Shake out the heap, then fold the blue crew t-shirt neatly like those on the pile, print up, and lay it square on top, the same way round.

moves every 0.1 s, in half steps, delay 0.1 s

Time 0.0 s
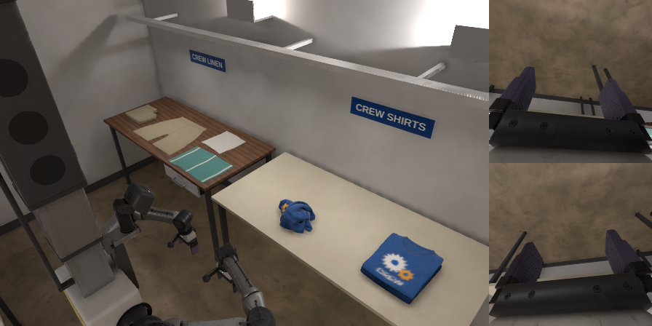C534 R464824504500600500431500573094e496788430 L411826562500600500431500572094e334788588

hold
B502500500
B508500500
B516500500
B524500500
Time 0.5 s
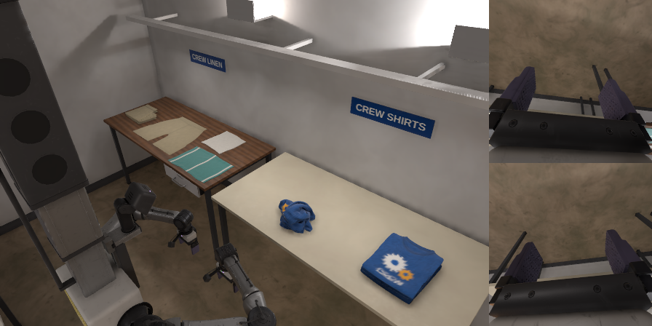C534 R465825505500600500431500573094e497788431 L412827563500600500431500572094e335788589

B532500500
B539500500
B546500500
B552500500
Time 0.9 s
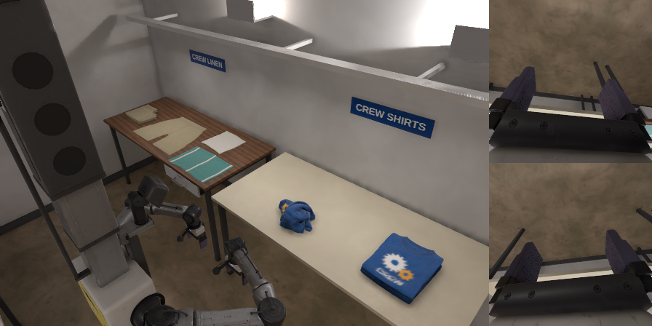C534 R475825515500600500431500573094e506788439 L422826572500600500431500572094e344788598

B558499500
B563499500
B567500500
B569500500
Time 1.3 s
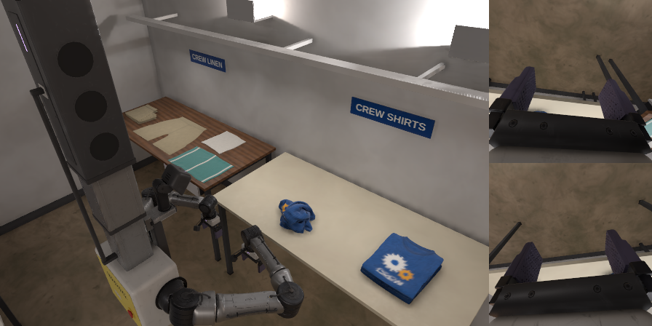C534 R494824532500600500431500573094e524788456 L441826589500600500431500572094e362788614

B572500501
B573500501
B574499500
B574499500
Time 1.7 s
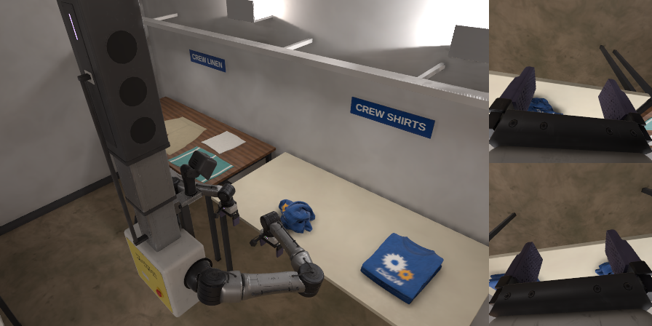C534 R516824553500600500431500573094e545788476 L463826611500600500431500572094e383788635

B572500500
B569500500
B567500500
B563500500
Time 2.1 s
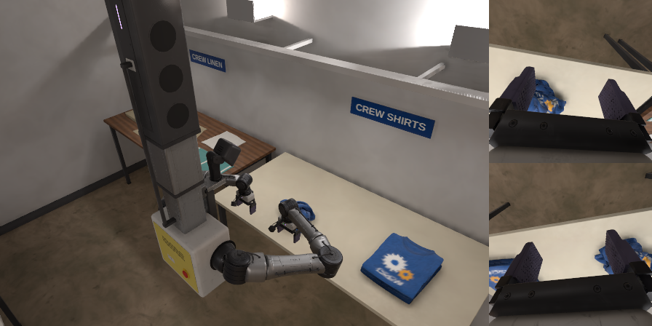C534 R535824572500600500431500573094e568788497 L482826629500600500431500572094e405788655

B558499500
B553499500
B547500500
B541500500
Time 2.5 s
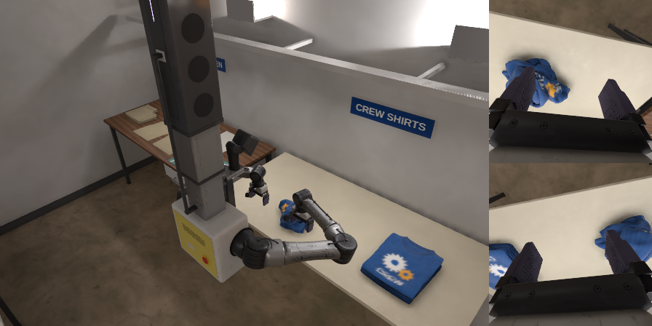C534 R555824590500600500431500573094e586788514 L502826647500600500431500572094e424788672

B533500500
B525500500
B513500500
hold
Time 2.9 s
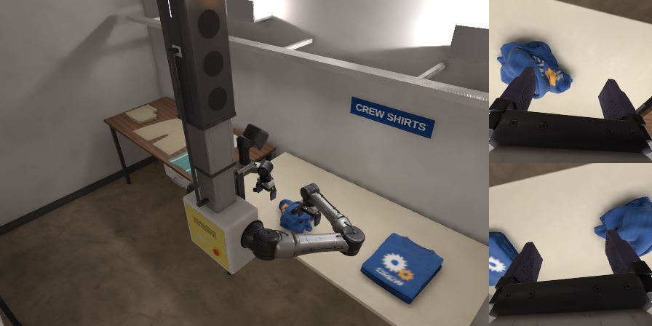C534 R564824599500600500431500573094e596788524 L511826656500600500431500572094e434788683

hold
hold
hold
hold
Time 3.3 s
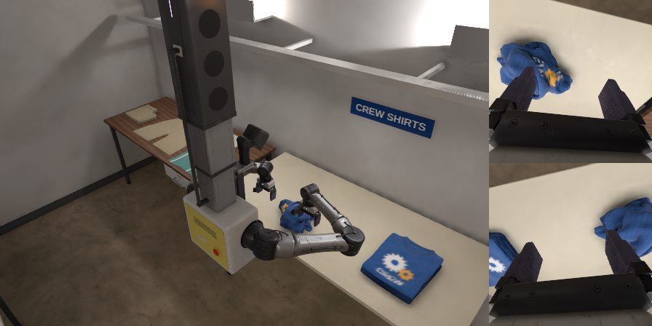C534 R564824599500600500431500573094e597788525 L511826656500600500431500572094e435788683

hold
hold
R504502507500492500500
R509504514500482500497
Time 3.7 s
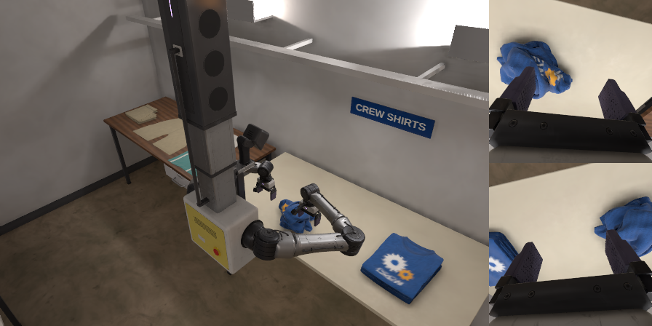C534 R564824599500600500431500572094e597788525 L511826656500600500431500572094e435788683

R511506520500474500500
R514510523500470500500
R515512526500466500496
R514514529500464500496
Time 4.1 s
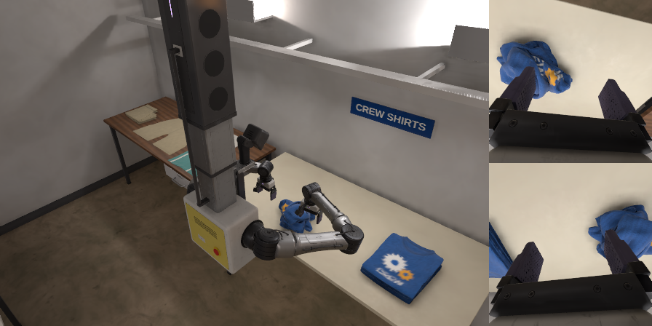C534 R567826604500600500418500557089e596788527 L511826656500600500431500572094e435788683

R514516529500462500500
R514520529500464500500
R512522528502464499500
R512522528502464499496
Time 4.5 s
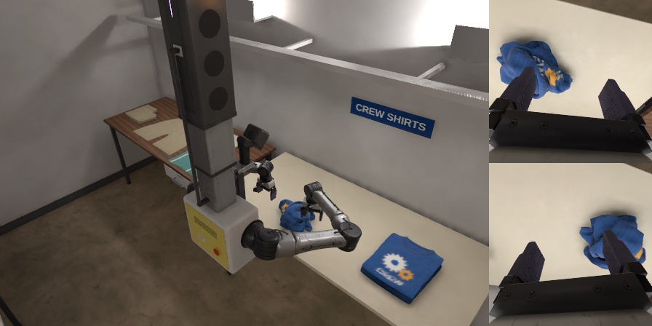C534 R570830610500600500406500533087e595788532 L511826656500600500431500572094e435788683

R512524528500464500500
R510524528500462500500
R510526528500462500500
R510526528500464500496
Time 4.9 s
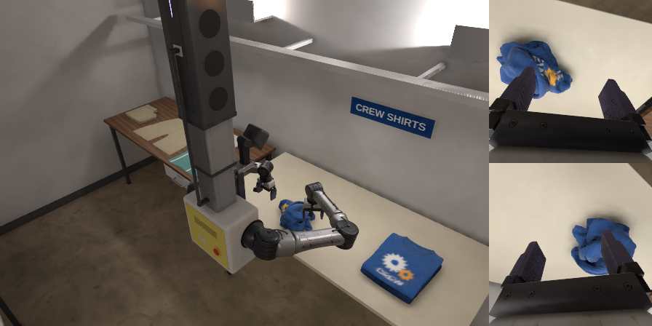C534 R572834615500600500401500510083e593790536 L511826656500600500431500572094e435788683

R508528529502464499500
R505528528504464501500
R505532528507464502500e493506515
R505534528508464504496
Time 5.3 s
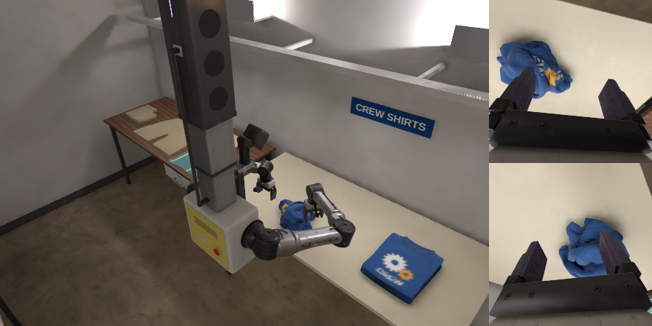C534 R574841622499600501402499480079e591792541 L511826657500600500431500572094e435788683

R504536530510464505500
R502540531510466505500
R500544532510466505500
R500546530510466503496
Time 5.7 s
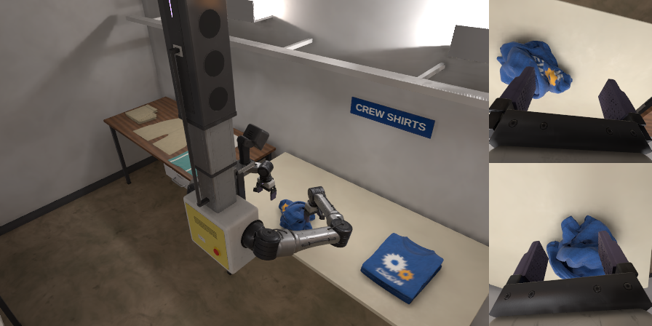C534 R575849628494600507411498455075e589795544 L511826656500600500431500572094e435788683

R499546528510468503500
R498542526510470503500
R498534520508476504500
R499524515505482502500
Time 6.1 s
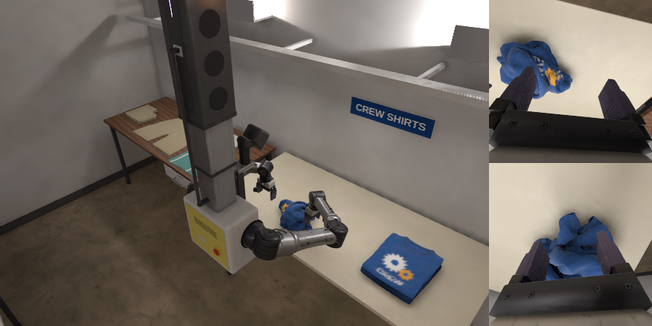C534 R574858634489599511423499436071e585800548 L511826656500600500431500572094e435788683

R501514508503490501500
hold
R500500500
hold
R500502500500500500497
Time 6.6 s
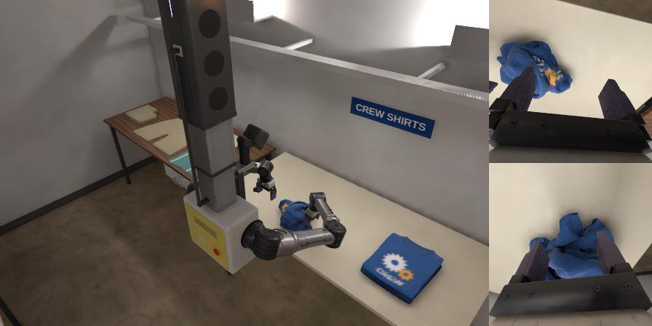C534 R574861635488598512427500431071e584802549 L511826656500600500431500572094e435788683

R500514500
R499530503
R497546503500500500495
R495558504500500500492
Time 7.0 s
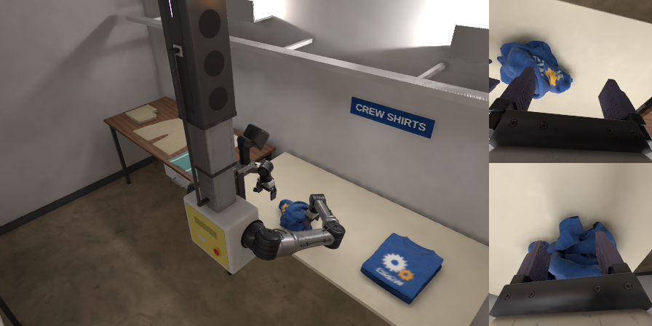C534 R574865636488598512427499431064e583803550 L511826656500600500431500572094e435788683

R494566502
R497562503e479524512
R499550503e482516510
R499534503501500497497
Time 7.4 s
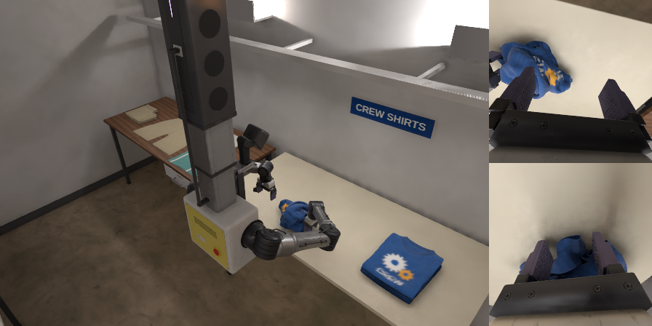C534 R573877636487598512428499431060e578809552 L511826656500600500431500572094e435788683

R498518501
hold
hold
hold
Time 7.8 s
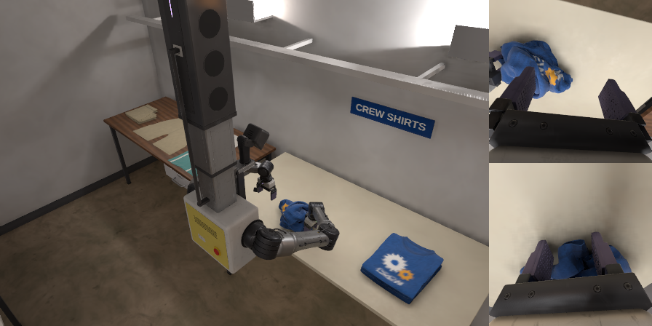C534 R574879637488599512428500431058e577810553 L512826657500600500431500572094e435788683

R495516498501500502460
R495516498501500502460
R494516496501500502460
R492516494501500502490
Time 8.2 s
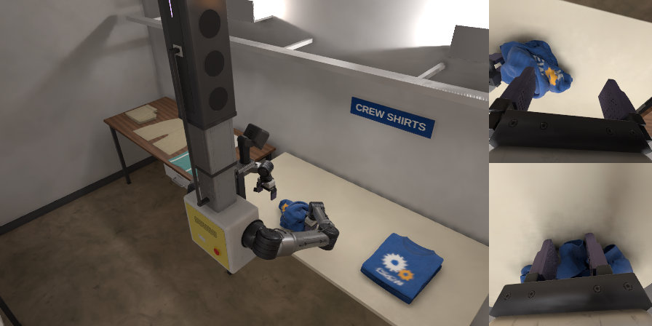C534 R574879637488599512428500431039e577810553 L512826657500600500431500572094e435788683

R492516494501500502490
R494516496500500500490
R494516496501500502491
R491516492499500503490
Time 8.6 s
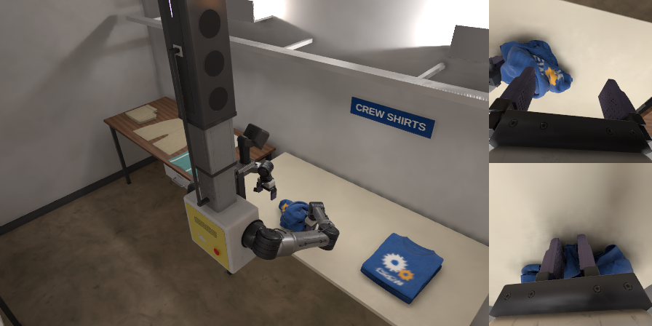C534 R575879638489599513428501431027e577810553 L512826657500600500431500572094e435788683

R488516489501500502473
hold
hold
hold
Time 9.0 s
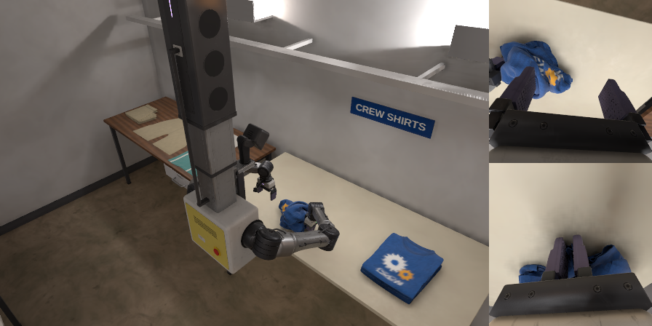C534 R574879637489599513428501431012e577810553 L511826656500600500431500572094e435788683

hold
hold
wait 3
R497514499 L498498501
R497506499e496498501 L498490501e500490500
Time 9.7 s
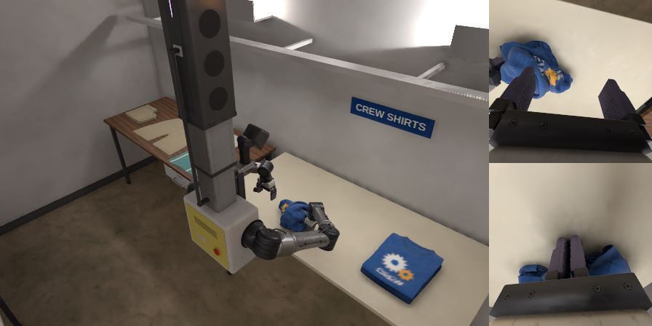C534 R573879636488599512428500431006e577810553 L512826656500600500431500572094e435788683

R497494499e496484501 L498478501e500478500
R497478499e496470501 L500466500e500466500
R500458500e498458501 L500458500e500458500
R503446501e502450499 L502450499e500452500
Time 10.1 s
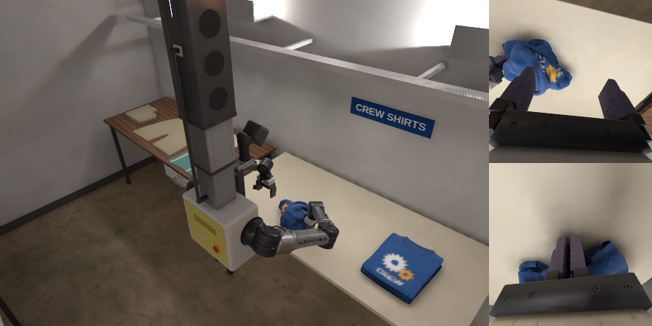C534 R573876636488598513428500431006e577807553 L511821656500600500431500572094e435784683

R501438502e504446499 L500442500e501448502
R500442500e504448499 L500444500e501448502
R500452500e500454500 L500452500e500452500
R500454500e500454500 L500454500e500454500
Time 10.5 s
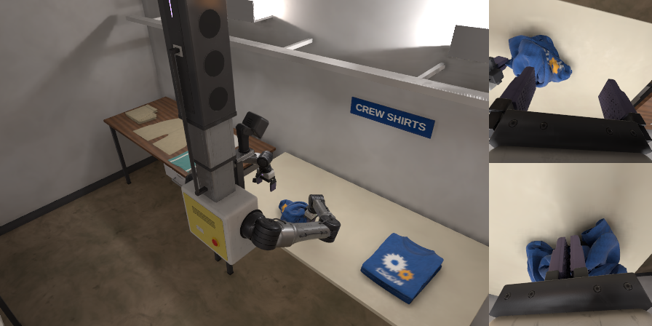C534 R573864636488598513428500431006e578796552 L511809657500600500431500572094e435773683

R498454501e500454500 L500454500e500454500
R500454500e500454500 L500454500e500454500
R500456500e500456500 L500456500e500456500
R500460500e498458501 L500460500e500458500
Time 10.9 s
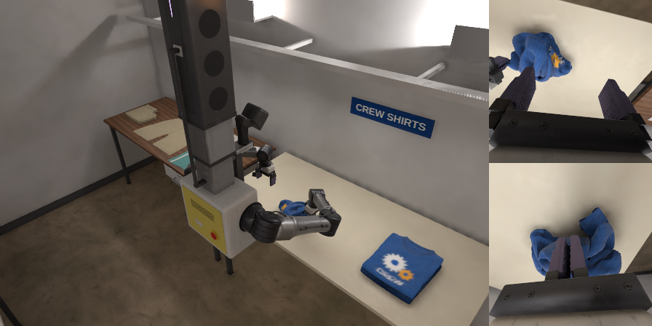C534 R573854636488598513428500431006e578786552 L511799656500600500431500572094e435763683

R500456500e500456500 L500458500e500456500
R500456500e500456500 L500456500e500456500
R500456500e500456500 L500456500e500456500
R500456500e500456500 L500456500e500456500
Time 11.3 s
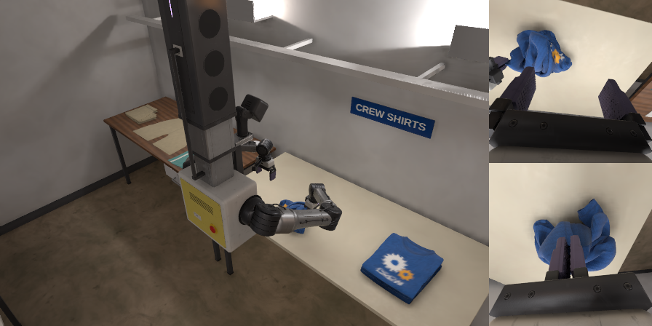C534 R573846636488598513428500431006e578777552 L511791656500600500431500572094e435754683

R500456500e500456500 L500458500e500456500
R500456500e500456500 L500458500e500456500
R500458500e498456501 L500458500e500456500
R500464500e497458503 L500462500e500458500
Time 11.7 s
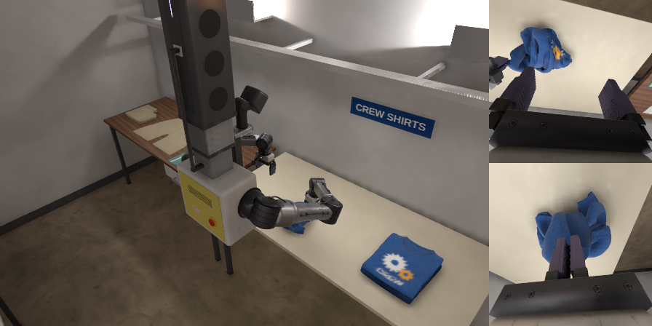C534 R573836636488598513428500431006e578768552 L511781656500600500431500572094e435745683

R500474500e495466504 L500474500e499466498
R500486500 L500486500
hold
hold
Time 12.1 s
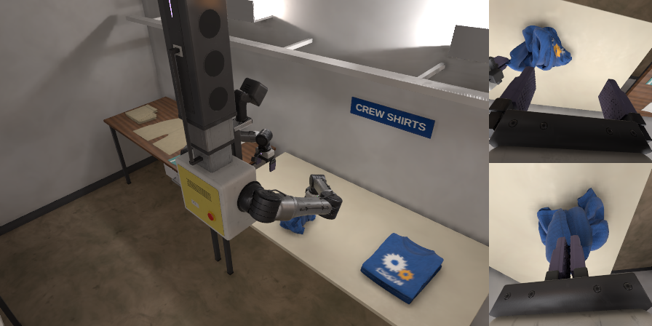C534 R573831636488598513428500431006e577761553 L511776657500600500431500572094e435738683

hold
hold
hold
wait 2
R497476503503502503500 L491502505500502500500
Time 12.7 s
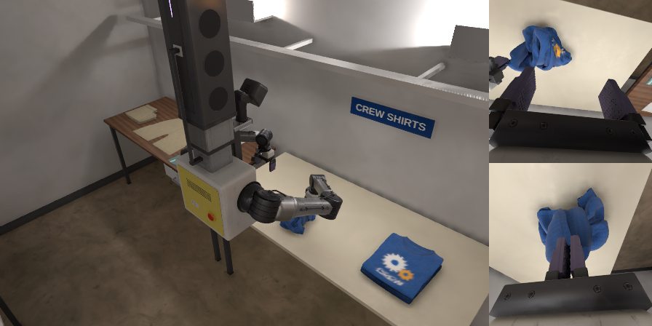C534 R573831636488598513428500431006e577761553 L511776656500600500431500572094e435738683

R492450507506504506500 L480506511500506500500
R487424513509506508500 L472510516500508500500
R482412515512506511500 L466512518500510500500
R482400515515506512500 L462514519500510500500
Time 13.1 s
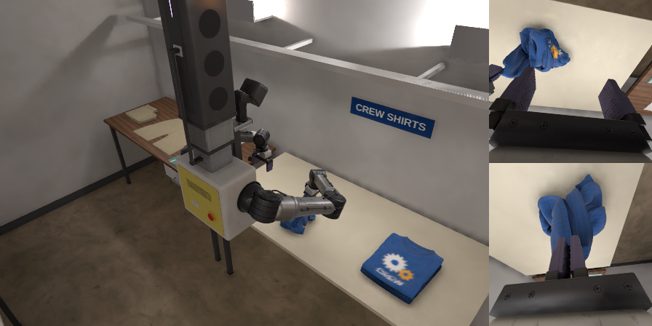C534 R571820638485597518425500434006e580758551 L507778659500600500434500575094e431738683

R482396515515508512500e526464483 L463514521500510500500
R482394515515508512500e523462488 L463514521500512500500
R482392515515508512500e521464488 L463512521500512500500
R483394512515506512500e518468492 L462512519500512500500
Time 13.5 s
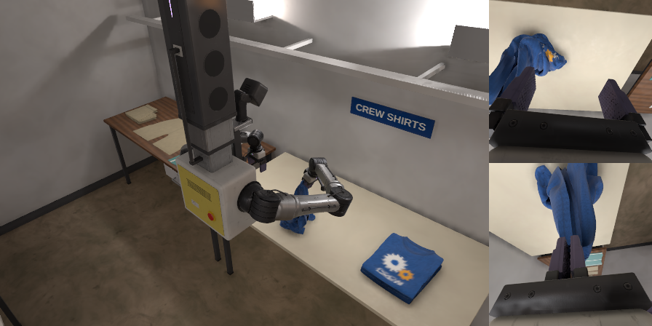C534 R567798641478593529422501438006e585751547 L499781663500600500441500580094e421738683

R485394512515506512500e516468492 L463512517500510500500
R485392512515508512500 L465514516500510500500
R485392512515508512500 L465514516500512500500
R486394509515508512500 L467514514500512500500
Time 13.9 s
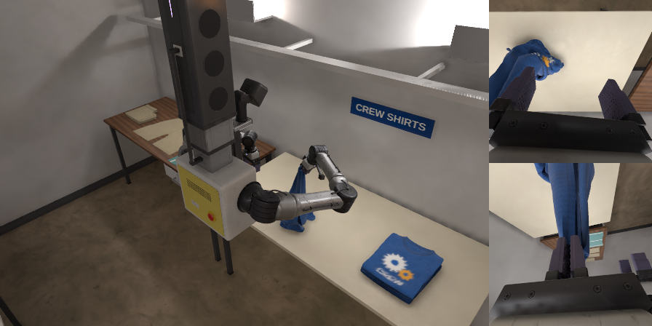C534 R564775644472587540419501442006e589744545 L491784667500600500447500585094e412737683

R488394508515508512500 L469512513500512500500
R489390506517508511500 L470512510500514500500
R491392505518508509500e511458496 L470512510500516500500
R489392506517510507500 L470514510500518500500
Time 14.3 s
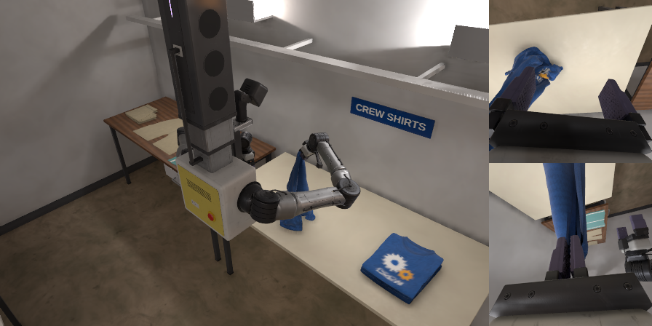C534 R561753645468580551415501447006e591738544 L485786669500600500456500590094e405736681

R491390505517510507500 L470514510500518500500
R491392505518510509500 L470512510501518502500
R491392505518510509500 L470512510500516500500
R491390503515510507500 L472514510500518500500
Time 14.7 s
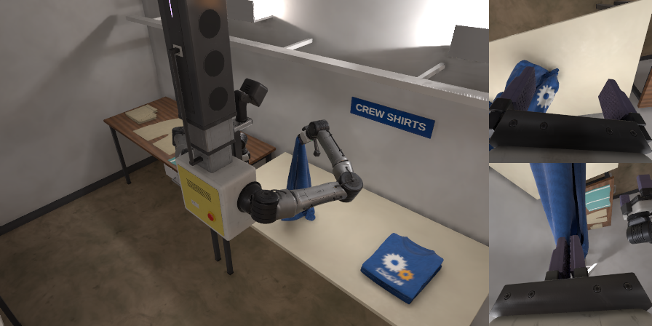C534 R559730646468571563412502453006e593729544 L478789671500600500468500595094e398735680

R491390503515510507500 L472514510500518500500
R491390503517510507500 L473512507500518500500
R491390503517510507500e499454503 L473512507500516500500
R490390501517510507500e498448505 L472512505500518500500e476490491
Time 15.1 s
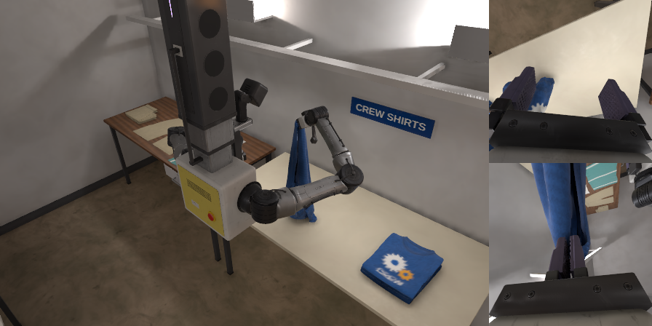C534 R557707647470562573408503460006e592721545 L472792673500600500481500598094e392734678

R492390501517510507500e496450506 L474512505500518500500e478486493
R492390501517510507500e492450509 L474512505502518499500
R494392500517510507500e491454510 L474512505502516499500
R494390500518510509500e489452510 L476512504500518500500
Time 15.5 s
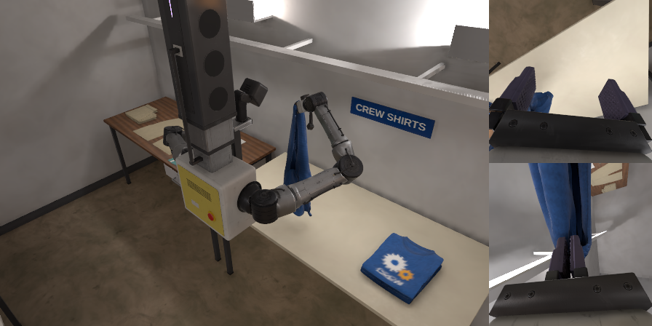C534 R556684647473551581406502467005e591710547 L467795674500600500494500600094e387732676

R493390498518510509500e487448506 L478512503500518500500
R495396498517510507500 L480512503500516500500
R495404498515510506500 L481510500500514500500
R495424498512508504500 L485508501500512500500
